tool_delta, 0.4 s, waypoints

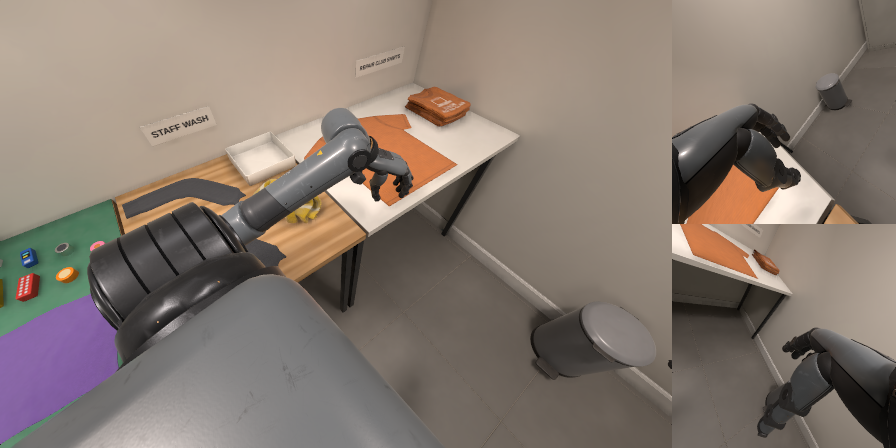R 541 462 4, 3 99 10, 32 -10 94, 96, tips 17 -13 122, 29 106 123, 6 107 125, -18 107 121. L 135 461 450, 9 100 3, -97 10 -24, 44, tips 17 -16 124, 26 -77 125, 6 -77 124, -15 -78 121. Base. Head 47 53. Camera 1436, 0 79 61, 100 0 0

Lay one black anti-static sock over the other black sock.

R500502501501500500500t500500500i500500500m500500500r500500500 L499499502500500499499t500500500i500500501m500500500r500500500 B519501570 E501499
